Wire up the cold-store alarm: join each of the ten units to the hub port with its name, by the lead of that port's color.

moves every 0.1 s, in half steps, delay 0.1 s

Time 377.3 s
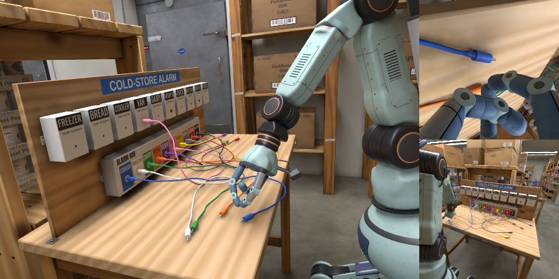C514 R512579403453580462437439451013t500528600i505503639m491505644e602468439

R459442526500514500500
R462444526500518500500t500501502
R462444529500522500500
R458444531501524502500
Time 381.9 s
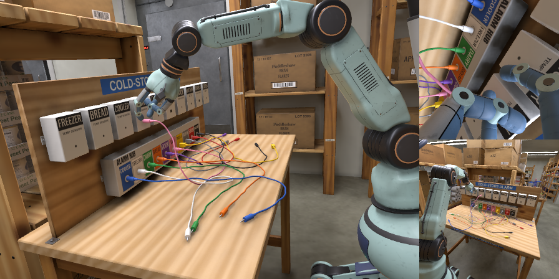C514 R452529448445580525428440534033t500529602i519511647m480511646e573479437

R532490487500488500500
R548490479500480500500
R557498471501472497500
R568508462501468497500
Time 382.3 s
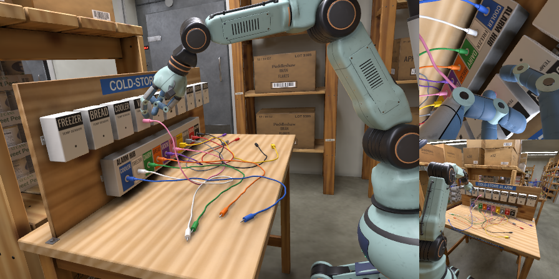C514 R458527446443580521425440528033t500529603i519511647m480511646e581475437

R576520455499466498500
R578528451499466498500
R578536448499466498500
R574540449499468498500
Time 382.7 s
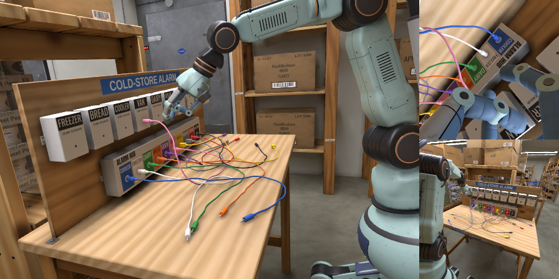C514 R474531436441580507420440508033t500529602i519511647m480511646e597469439

R572544450499470498500
R571548448499470498500
R570550449499470498500
R568552450501470497500
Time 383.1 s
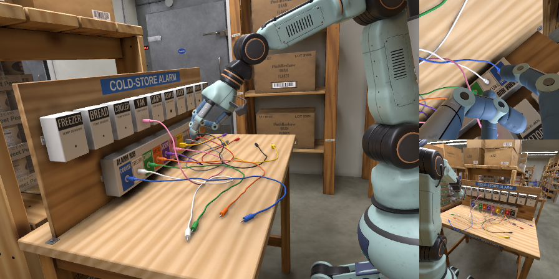C514 R490541424441580493421440489033t500529603i519511647m480511646e610467440

R565554449501470497500
R562558452498468497500
R561558454498466497500
R553552460499468498500
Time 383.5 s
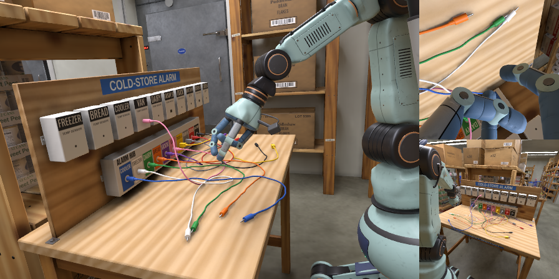C514 R505553413445581480424441471033t500529602i519511647m480511646e617466442

R542546466500472500500
R536544470499478498500
R530538476499484498500
R522534482
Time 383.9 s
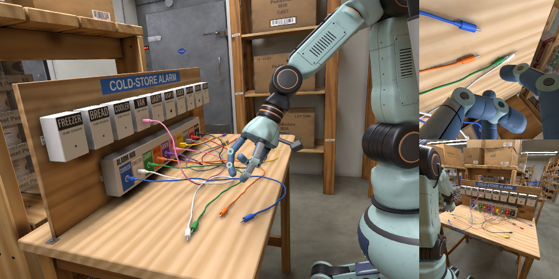C514 R515563405450581469432441456033t500529602i519511647m480511646e617466442

R514530489
R507518493502498499500
hold
R500500500500500500500
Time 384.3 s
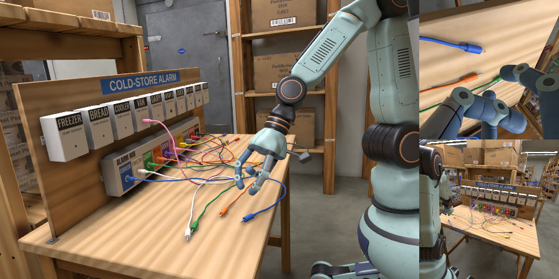C514 R518570402452581467433442454033t500529602i519511647m480511646e615466442

hold
hold
R500516500500498500500
R500534500500496500500
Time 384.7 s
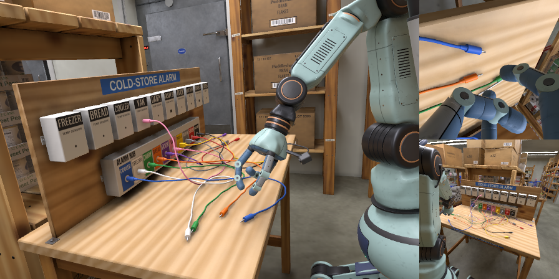C514 R518570402452581467433442454033t500529602i519511647m480511646e615466442

R501548502500496500500
R501552502500496500500
R501552502500496500500
R500548500
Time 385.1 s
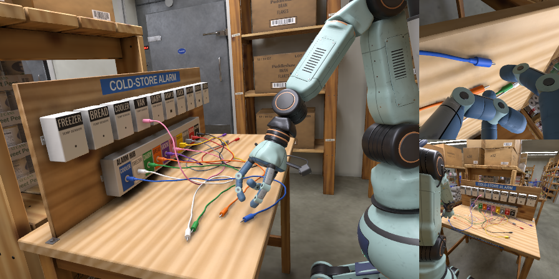C514 R518579402453581466434442452033t500529603i519511647m480511646e607467440

R501534502
R501522502
hold
R500502500
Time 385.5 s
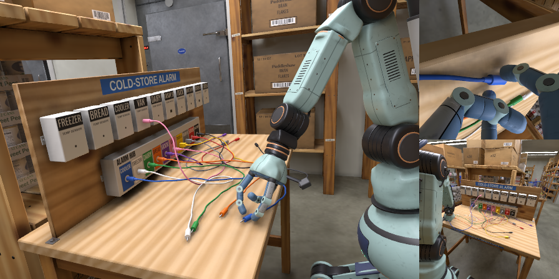C514 R518587402453581465435442451033t500529602i519511647m480511646e600468439

hold
hold
Ri492495501m508496501
Ri485491492m515491492
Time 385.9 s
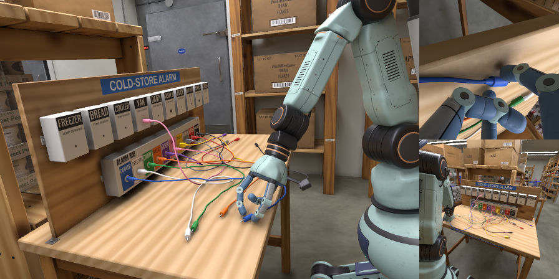C514 R518587402453581465435442451033t500529602i519511647m480511646e600468439

Ri485491492m515491492
Ri485491491m515491491
Ri485493490m516494490
Ri484495490m517496490
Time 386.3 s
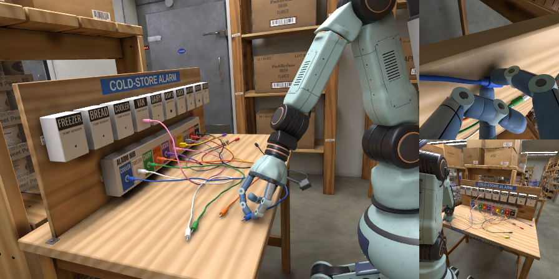C514 R518587402453581465435442451019t500529602i511504643m489503643e600468439

Ri484496490m516497490
Rt500499499i484498491m516498491
Rt500499498
Rt500499498
R500502500
hold
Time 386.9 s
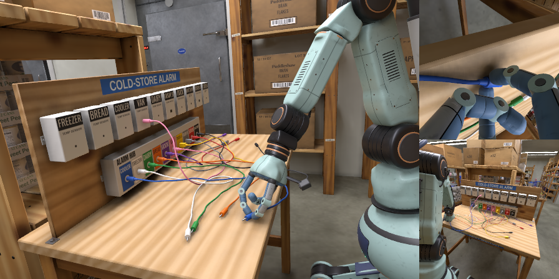C514 R518587402453581465435442451018t500528601i511503642m489502642e600468439

hold
R496496500
R492488503
R484478505
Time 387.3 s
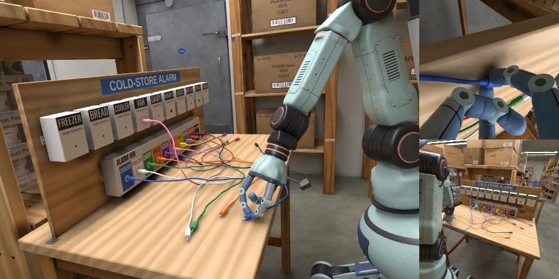C514 R518587402453581465435442451018t500528600i511503642m489502642e600468439

R480470510
R474460514
R470450519
R460438527
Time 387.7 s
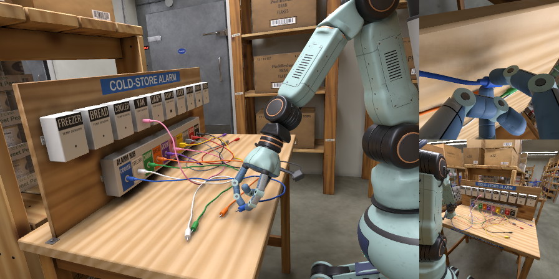C514 R514580404453581465435442451017t500528600i511503642m489502642e603468439

R456426535500502500500
R454422539500506500500
R452424540500512500500
R452428540500522500500
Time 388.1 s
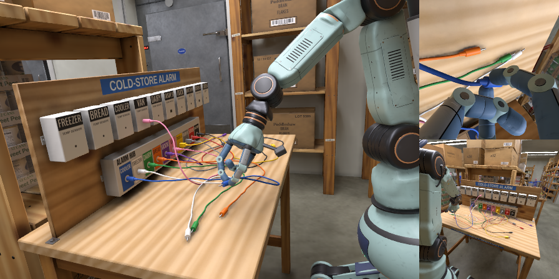C514 R505565411453581466434442452018t500528600i511503642m489502642e607467439

R453430542501530502500
R450430544501534502500
R446430546500534500500
R444432547500534500500
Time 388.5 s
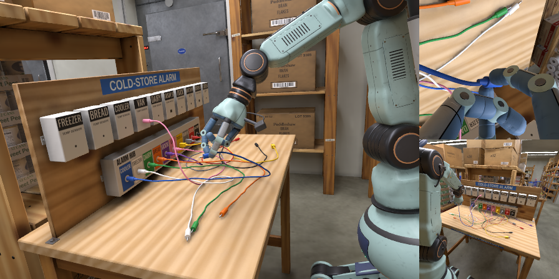C514 R494549421447581476426442466017t500528600i511503642m489502642e608467439

R443436548501536502500
R440442547501536502500
R437450547500536500500
R433458544498536501500
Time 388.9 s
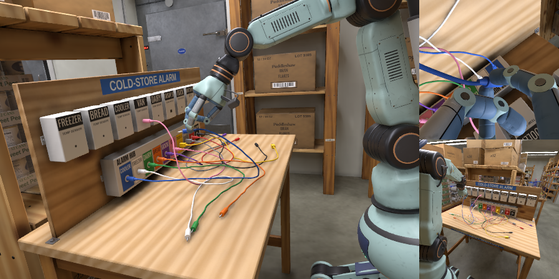C514 R482535432443581491420442486017t500528600i511503642m489502642e603468439

R431466544499536503500
R430476542501536502500
R430486539501534502500
R433498533501532502500
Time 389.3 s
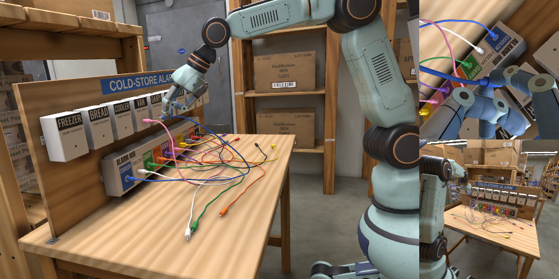C514 R467527442442581506419442509017t500528600i511503642m489502642e590471439

R443506526501528502500
R457508518501520502500
R470508512501514502500
R484506505
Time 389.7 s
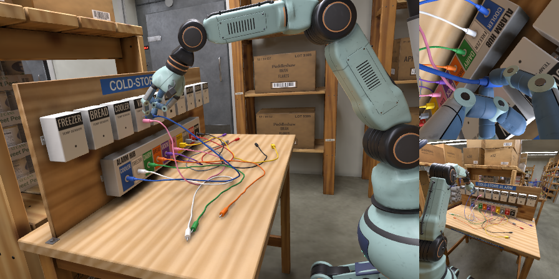C514 R454528449444581518423442525017t500528600i511503642m489502642e576477438

hold
hold
hold
R491506496
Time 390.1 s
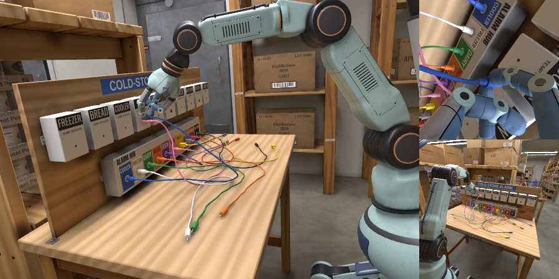C514 R452529449445581520424441527017t500528600i511503642m489502642e574479438

R482516490499502498500
R474522485500502496500
R470524483
R472520489498500497500
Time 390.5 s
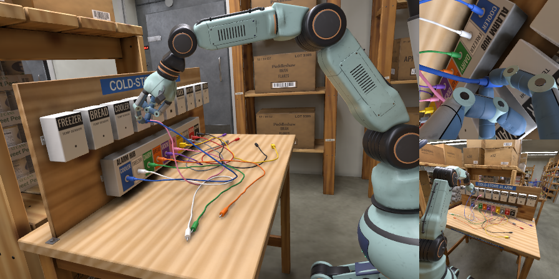C514 R449531447446582520423442528017t500528600i511503642m489502642e570481437

R477512493
R483506499
R485502502
R487500506
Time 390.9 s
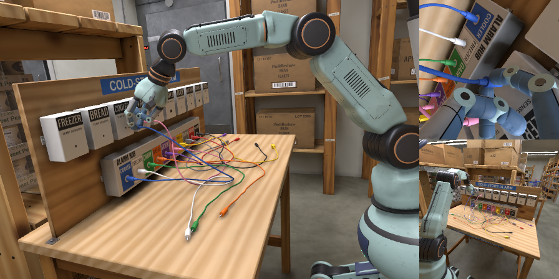C514 R444535446447583519422444529017t500528600i511503642m489502642e564485436

R489500505
R490500504
R490500504500502500500
hold
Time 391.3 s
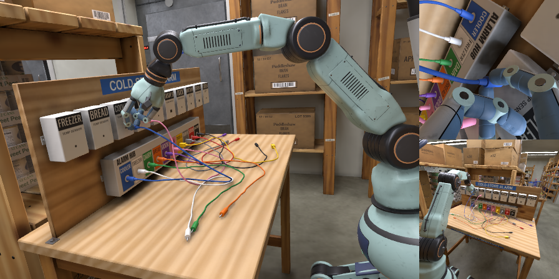C514 R441534447447583519422444528017t500528600i511502642m489502642e561487436

hold
R498500501
hold
hold
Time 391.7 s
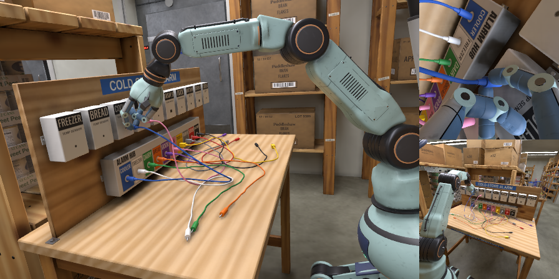C514 R441534447447583519422444529017t500528600i511501642m489501642e560488436

R494500502
R492500503
R490500504
R490500504
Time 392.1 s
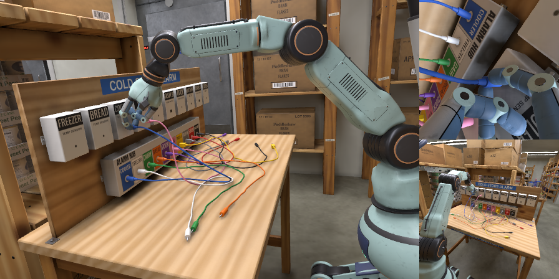C514 R440534447448583519422444529017t500528600i511501642m489501642e560489436

hold
R495502503
R498500501
R500502500
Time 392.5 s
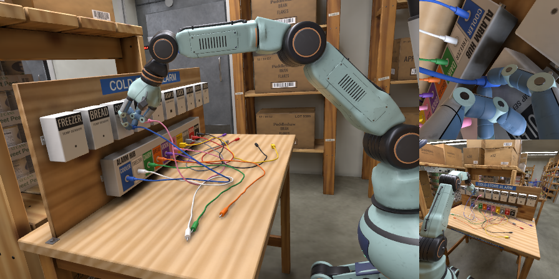C514 R439534447448583519422444529017t500528600i511500641m489500641e559490436

R501502502
hold
R500500500
hold
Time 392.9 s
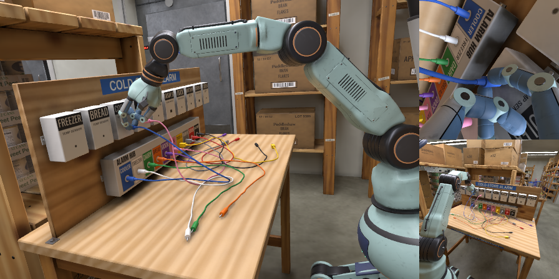C514 R439534447447583519422444529017t500528600i511500642m489500641e559489436

Ri503503499m497503500
Rt500500501i507504499m493504499
Rt500501502i507504499
Ri507504499m493504499
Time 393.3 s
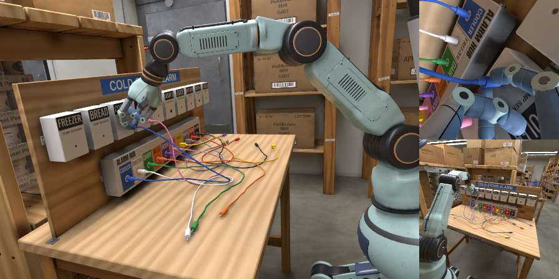C514 R439534447447583519422444529022t500528601i515503640m486503641e559489436

Ri508507502m491508503
Rt500500499i504506505m495507505
Rt500499498i499504504m500504504
Ri497502503m502502503
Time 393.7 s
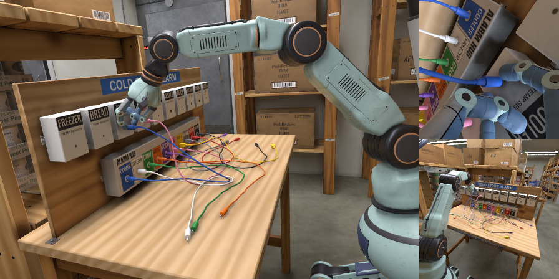C514 R439534447447583519422444529035t500529602i522510643m478510644e559489436

Ri498501502m502501502
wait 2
Rt500500501
hold
R503500501t500500499
R517504494501500502500t500501500
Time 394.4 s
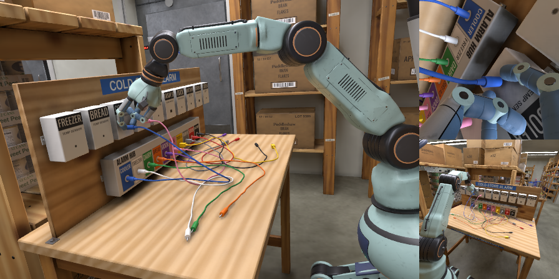C514 R439534447447583519422444529033t500528601i520511646m480511646e559489436

R531506490503498505500
R525504491t500500502
R510502496
Rt500500501
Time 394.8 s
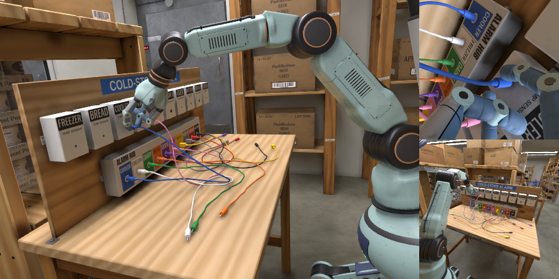C514 R444535446445581520424442528034t500529601i520511646m480511646e565484436

hold
Ri497499501m503499501
Rt500500499i494497497m506497497
Ri494497498m506497498
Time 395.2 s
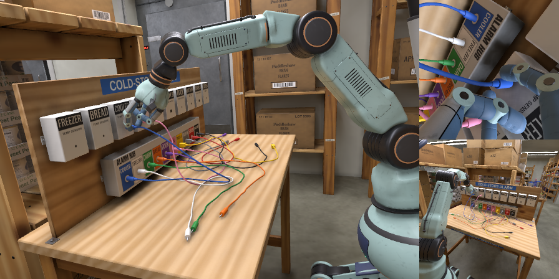C514 R444535446445581520423442528032t500529602i519511647m481511647e565484436

Rt500500501i494497498m506497498
Rt500500501i494497497m505497497
Ri494497497m505497497
Ri495497497m505497497
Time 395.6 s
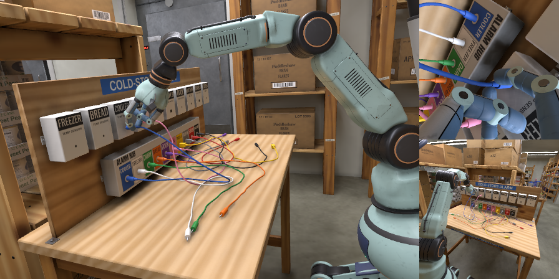C514 R444535446446581520423442528022t500528602i512507643m488507644e565484436

Ri495497497m505497497
Rt500500499i495497497m505497497
Ri495498497m505497497
Rt500499500m505497496
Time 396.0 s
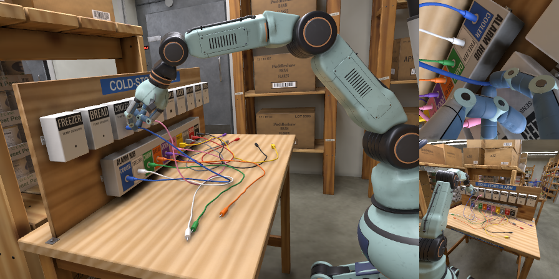C514 R444535446446581520423442528016t500528602i509504641m491505641e565484436

Rt500498501
Rm505498497
R500500500t500500499m505499498
R490500504t500500497
R480498506i495498497
R472498508t500500498i495500498m504502499
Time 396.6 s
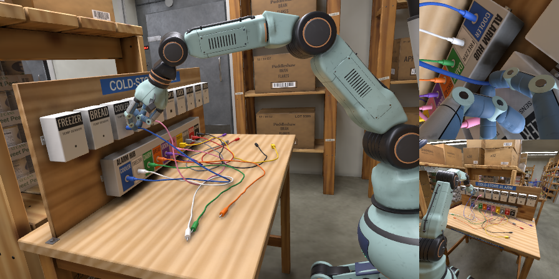C514 R443535446446581520423442528015t500527601i509503641m491502640e564485436

R467496511i496504500m503505500
R465498515t500501501i497506501m501506502
R463498516
R468502513
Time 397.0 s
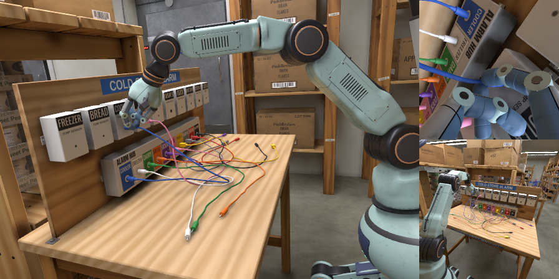C514 R439534447446582520423443528018t500527600i509493637m490492637e559490436

R478506509t500499499
R493508504
R506508501m501514506
R515508498t500500498i498510503m501508503
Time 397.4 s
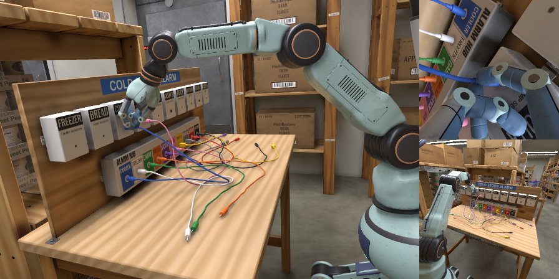C514 R438534447446582520423443528021t500527599i509490636m490490636e558490436

R518508495t500500499i498505501
R511506498i496500499m502500500
Rt500501501
Rt500501502i496496498m502501500
